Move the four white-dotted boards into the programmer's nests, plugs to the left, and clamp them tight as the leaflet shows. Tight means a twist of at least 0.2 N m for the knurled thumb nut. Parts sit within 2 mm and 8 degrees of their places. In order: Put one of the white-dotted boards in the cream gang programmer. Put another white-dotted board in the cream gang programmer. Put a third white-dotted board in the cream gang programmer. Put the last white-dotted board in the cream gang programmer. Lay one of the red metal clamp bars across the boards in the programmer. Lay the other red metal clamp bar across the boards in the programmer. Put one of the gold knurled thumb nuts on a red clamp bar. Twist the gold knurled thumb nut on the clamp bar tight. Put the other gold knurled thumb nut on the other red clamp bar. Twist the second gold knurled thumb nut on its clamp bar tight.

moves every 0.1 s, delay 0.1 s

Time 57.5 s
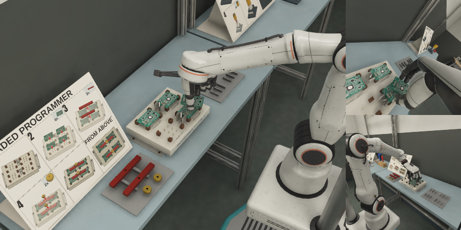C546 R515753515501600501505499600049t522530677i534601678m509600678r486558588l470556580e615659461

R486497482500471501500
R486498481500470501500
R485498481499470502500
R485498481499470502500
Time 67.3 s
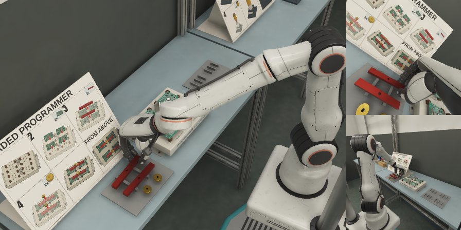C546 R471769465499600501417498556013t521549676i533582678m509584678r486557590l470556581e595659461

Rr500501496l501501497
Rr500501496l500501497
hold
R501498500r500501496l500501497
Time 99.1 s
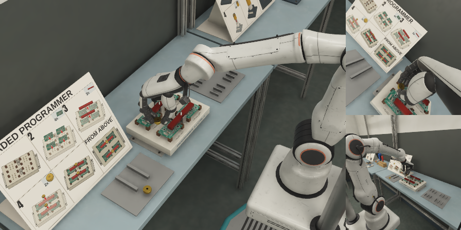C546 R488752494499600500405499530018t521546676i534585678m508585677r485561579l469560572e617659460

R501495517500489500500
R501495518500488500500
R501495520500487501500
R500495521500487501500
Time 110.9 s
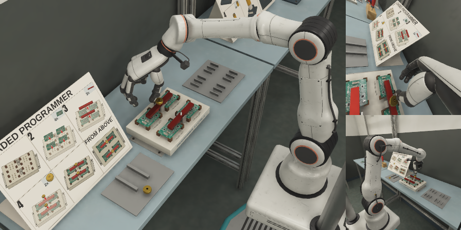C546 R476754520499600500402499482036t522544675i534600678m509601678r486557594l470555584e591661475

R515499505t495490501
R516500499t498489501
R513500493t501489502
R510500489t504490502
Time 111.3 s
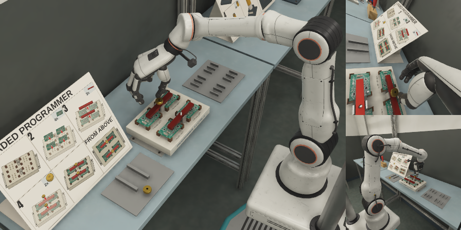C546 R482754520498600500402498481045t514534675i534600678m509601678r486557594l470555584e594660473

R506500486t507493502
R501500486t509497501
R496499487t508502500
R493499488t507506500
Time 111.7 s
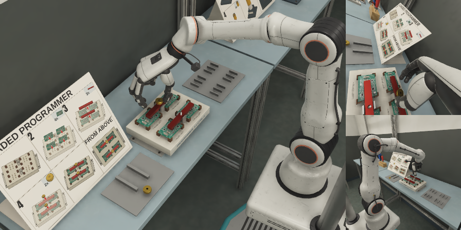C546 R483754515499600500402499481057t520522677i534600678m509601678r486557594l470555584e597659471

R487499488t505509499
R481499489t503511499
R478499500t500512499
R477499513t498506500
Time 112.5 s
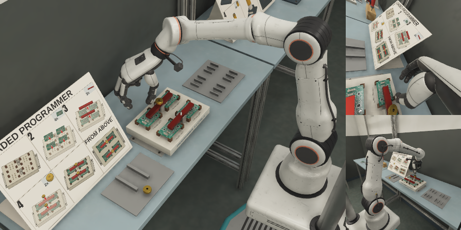C546 R471754516499600500402499481046t522533677i534600678m509601678r486557594l470555584e588662475

hold
hold
hold
R502498499
hold
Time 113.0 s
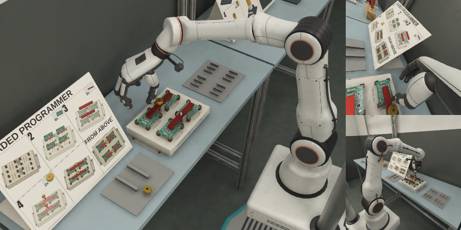C546 R471754516499600500402499481047t522533677i534600678m509601678r486557594l470555584e588661475

hold
hold
R508500513
R515500523
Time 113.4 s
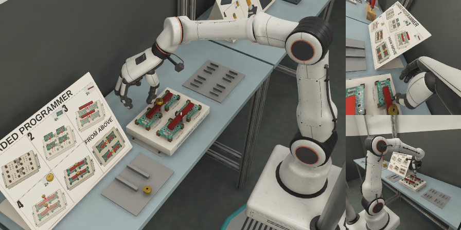C546 R472754517499600500402499481047t522533677i534601678m509601678r486557594l470555584e589661475

R520499516
R522499502
R519499496
R515500493t502496501
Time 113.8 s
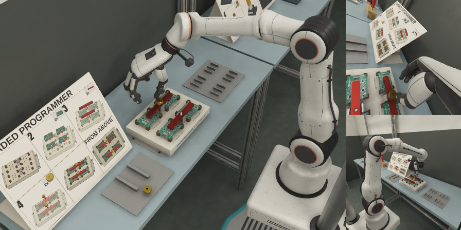C546 R480754521498600500402498481043t517536676i534601678m509601678r486557594l470555584e593660474

R510501490t505495501
R508501488t507496501
R504501486t509499501
R500501486t509502500
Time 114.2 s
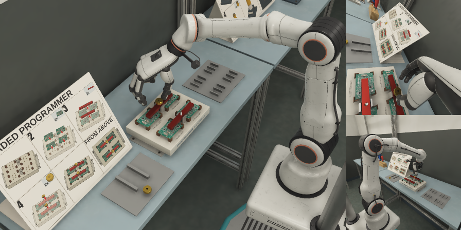C546 R484754518499600500402499481052t518527677i534601678m509601678r486557594l470555584e596659471

R495501487t508505500
R491500488t505507499
R486500488t502509499
R481499491t499509499
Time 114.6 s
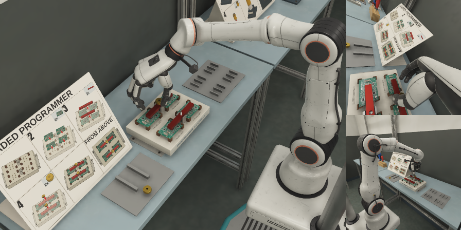C546 R480754512499600500402499481049t527530677i534601678m509601678r486557594l470555584e596660471

R478499503t497505499
R479499516t496500500
R493499525t496498500
R511499526
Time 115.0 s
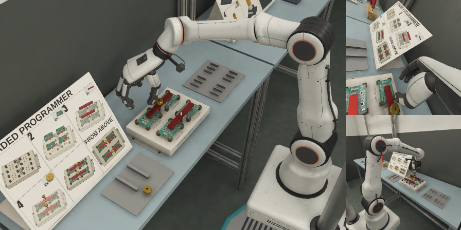C546 R472754518500600500402500481045t522534676i534601678m509601678r486557594l470555584e588662475

R520499514
R522499502t500499500
R518499495
R515501493t503495501
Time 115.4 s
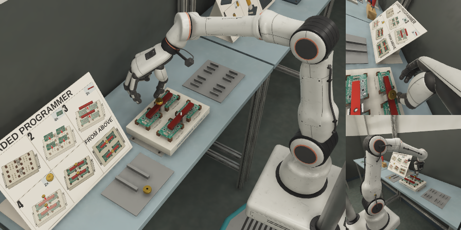C546 R480754521498600500402498481042t517537675i534601678m509601678r486557594l470555584e593660474

R511502491t505493502
R508502488t507493502
R505502485t509495502
R501502484t511497501
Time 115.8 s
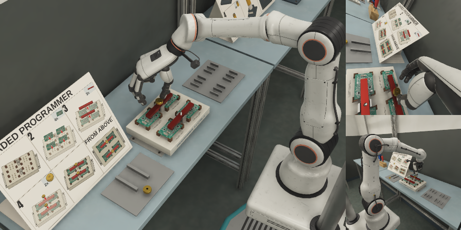C546 R484754518499600501402499481052t516527677i534601678m509601678r486557594l470555584e596659471

R496501486t511503500
R492500488t507507499
R487499489t503508499
R482499491t499507499
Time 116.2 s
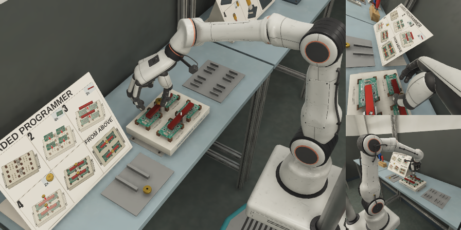C546 R480754512499600500402499481049t528530677i534601678m509601678r486557594l470555584e596660471

R478499503t496503500
R479499516t495500500
R494499525t495499500
R510499526
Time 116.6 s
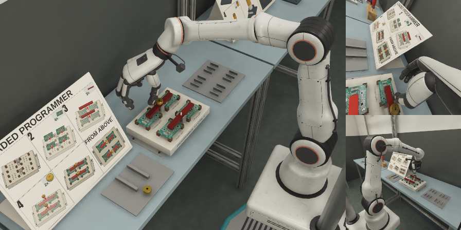C546 R473754518500600500402500481046t523533677i534601678m509601678r486557594l470555584e588661475

R520499515
R522499502
R519499495
R515501493t503496501
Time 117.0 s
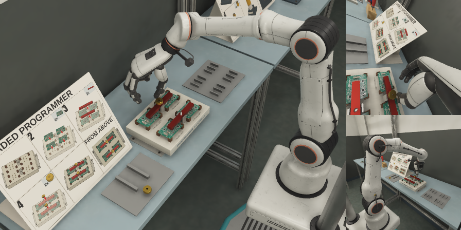C546 R480754521498600500402498481043t517536676i534601678m509601678r486557594l470555584e593660474

R511502491t505495501
R508502488t508494501
R505502485t511492502
R502502483t514492502
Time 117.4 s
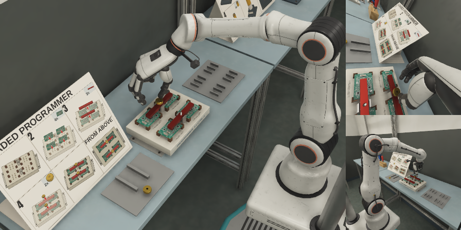C546 R483754518498600501402499481049t513530676i534601678m509601678r486557594l470555584e596659471

R497502484t515498501
R492501487t511505500
R487500489t504506500
R483500491t499505500
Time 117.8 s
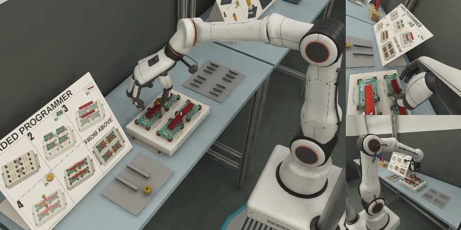C546 R480754512499600500402499481050t529529677i534601678m509601678r486557594l470555584e596660471

R478499502t494503500
R479499516t493502499
R494499525
R510499526
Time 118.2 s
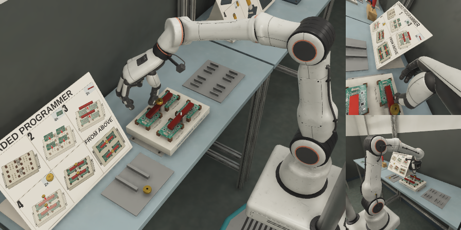C546 R473754517500600500402500481047t522533676i534601678m509601678r486557594l470555584e588661475

R520498516
R522499503
R519500495
R514501493t502496501
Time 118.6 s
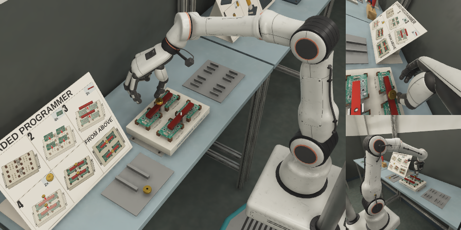C546 R480754521498600500402498481041t517539675i534601678m509601678r486557594l470555584e593660474

R511501491t505492502
R511502489t508490503
R512503492t510492502
R513504497499501501500t511496502
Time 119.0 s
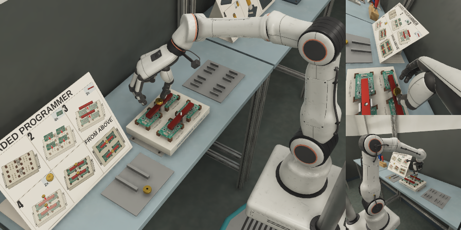C546 R485754518499600500402499481050t521529677i534601678m509601678r486557594l470555584e597659471

R511502501t506500500
R509501501t499503499
R505500501t496504499
hold
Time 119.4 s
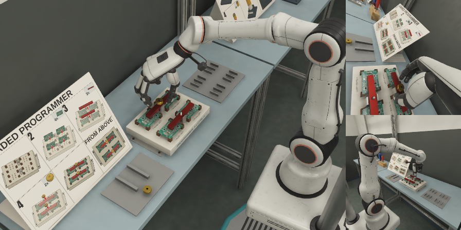C546 R488755519497600500402497482048t523531677i534601678m509601678r486557594l470555584e599659470

R501499500
hold
Rt500503500i500497500m500497500
Rt500505500i500495500m500495500
Ri500495500m500495500
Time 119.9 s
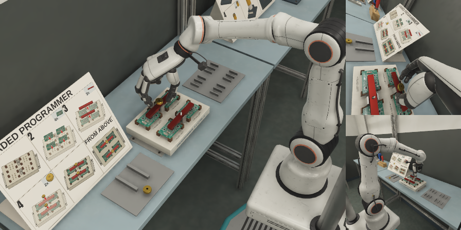C546 R488755519497600500402497482042t522535677i534598678m509598678r486557594l470555584e599659470

Rt500505500i500495500m500495500
Rt499504500i500495500m500495500
Rt499504500i500495500m500495500
Rt500504500i500495500m500495500
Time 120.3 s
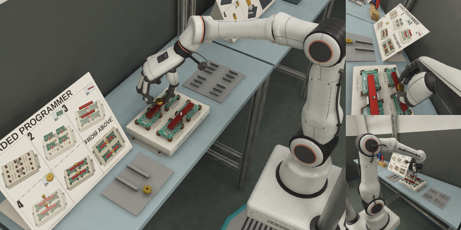C546 R488755519497600500402497482030t521540677i534591678m509592678r486557594l470555584e599659470

Rt500505500i500495500m500495500
Ri500495500m500495500
Rt500499500i500495500m500495500
Rt500499500i500495500m500495500
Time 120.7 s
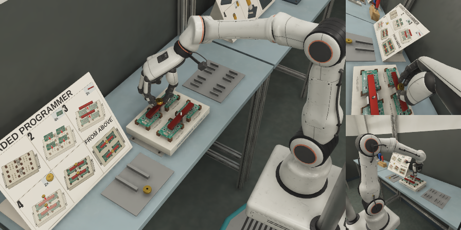C546 R488755519497600500402497482021t521543677i534586678m508585678r486557594l470555584e599659470

Ri500499500m500494500
Rt501508498i499496498m500497498r500500499
Rt502522494i498490496m500492495r500500496l500501497
Rt503534488i497484494m499486492l501501496
Rt503528491i497487496m499488495r500500496
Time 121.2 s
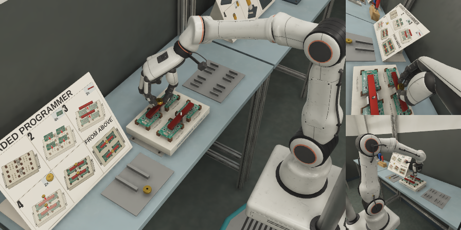C546 R488755519498600500402498482016t521545676i534583678m509583677r486557591l470556582e599659470

Rt503524492i497488496m500490495r500500496l501501496
Rt503525492i497487496m500489495r500500496
Rt504529490i497485495m500487494r500501496l501501497
Rt504532488i497484494m499486493r500501496l500501497
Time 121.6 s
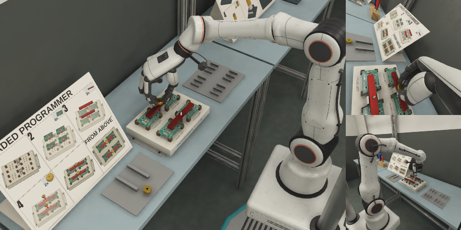C546 R488755519497600500402497482016t521545676i534584678m509582677r486557586l470557578e599659470

Rt505534487i497483493m499485493r500501496l500501497
Rr500501496l500501497
R500499500500502500500l500501497
R500499500500504500500m500486493r499502498
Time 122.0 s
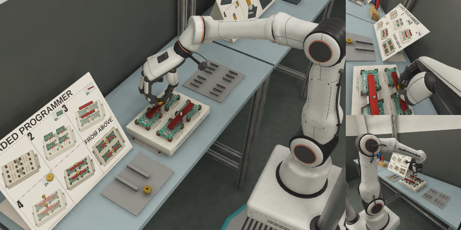C546 R488755519498600500402498483015t520546676i534583678m508582677r486558581l469559574e599659470

R501499499500507501500
R501499499500511501500
R500499499500514500500r500502498
R500499499501515500500
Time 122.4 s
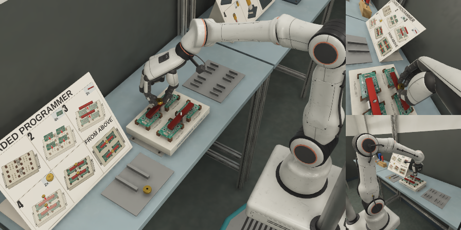C546 R488755519497600500400497498015t519546676i534582677m508583677r486560580l469559573e602659467

R500499499501516500500
R500499499500516500500
R500500500500516500500
R500500500501516500500t511533487m499483492
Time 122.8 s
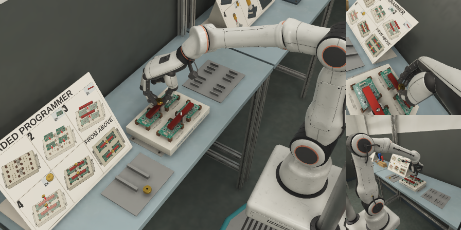C546 R488755518497600500402497522015t516546676i534582677m509584678r486561579l469559572e606658464

R500500500501516500500
R500500500501517500500
R500500500500517500500
R500500500500516500500t513533487
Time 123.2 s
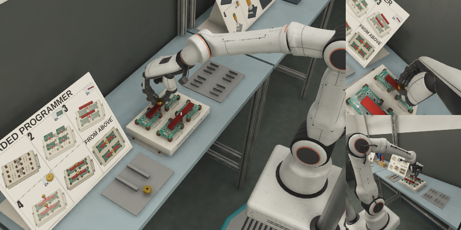C546 R488755518497600501411497545015t516546675i534582677m508584678r486561579l469559572e609658462

R500500500501516499500
R500499500501516499500
R500500500500516500500
R500500501500517500500t514533488
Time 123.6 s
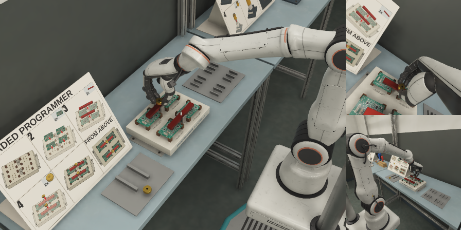C546 R488755518497600502424497564015t516546675i534581677m508584678r486561579l469559572e609658462

R500499501500517499500
R500500501501517499500
R500500501501517499500
R500499501500516500500t515534488
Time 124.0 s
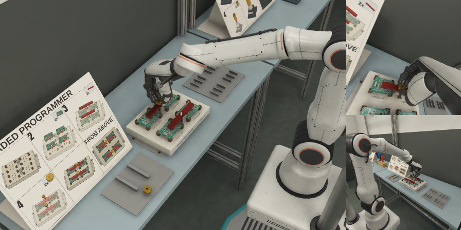C546 R488755518498600503442497581015t516546675i534581677m508584678r486561579l469559572e606658463

R500499501500512500500
R500499501500508499500t517534487
R500499501500507499500
R500499501500507500500
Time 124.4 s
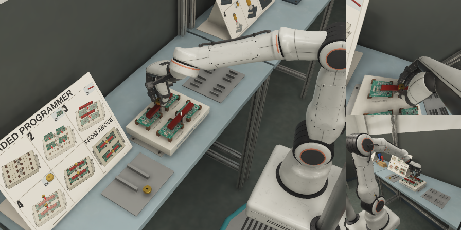C546 R488755518499600502453497588014t516547676i535581677m508583677r486561579l469559572e604658464

R501499500500500500500
Rt518534487
hold
hold
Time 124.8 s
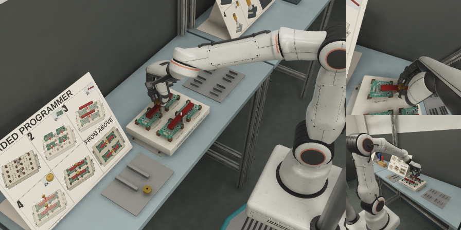C546 R488755518499600503452497588014t517547676i535582677m508583677r486561579l469559572e604658464

hold
Rt518534487i495484494
hold
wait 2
Rt510518495i498491497m500491496
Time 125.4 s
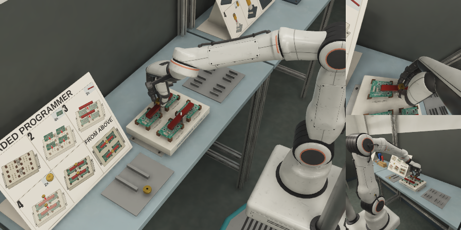C546 R488755518498600503452497588015t518547676i534583677m508583677r486561579l469559572e604658464

Rt499500500i500499500m500499500
Rt500499500i500501500m500501500
Rt500499500i500502500m500502500
Rt501499499i500502499m500502499
Rt501498500i500502500m500502500
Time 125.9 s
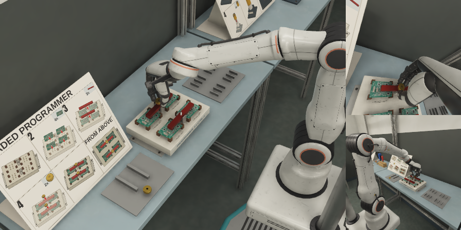C546 R488755518499600503453497588020t517544676i534585678m508585678r486561579l469559572e604658464

Rt503492500i500510500m500510500r500498505l501498504
Ri500511500m501510500l500498504
Rt503496500i500507500m501507500r500497510l501498508
Rm501501500r500499506l501499506
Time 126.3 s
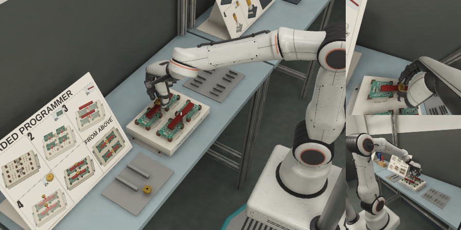C546 R488755518499600503453497588037t520537676i534595677m509595678r486559584l469557576e604658464

Rt501501501r500500505l500500504
Rr500500503l500500502
Rr500500503l500500502
Rl501499503
